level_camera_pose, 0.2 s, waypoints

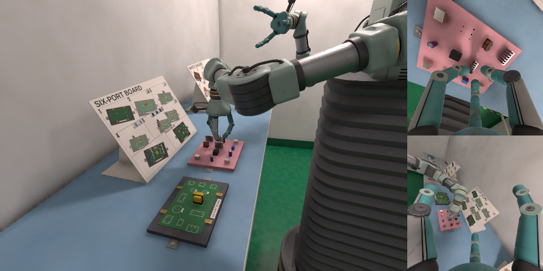R 251 -20 976, -78 7 -62, -62 6 78, 142, tips 0 -82 147, 71 41 147, -71 41 147. L 40 352 752, 0 100 0, -66 0 75, 25, tips 0 21 147, 18 -10 146, -18 -10 147. Base. Camera 420, -2 42 91, 100 6 0
R563495494422507438438506578142t500500500i500500500m500500500 L510588438500600500434500575025t500500500i500500500m500500500 B500500500

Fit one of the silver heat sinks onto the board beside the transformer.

L510593438500600500434500575025i501500500
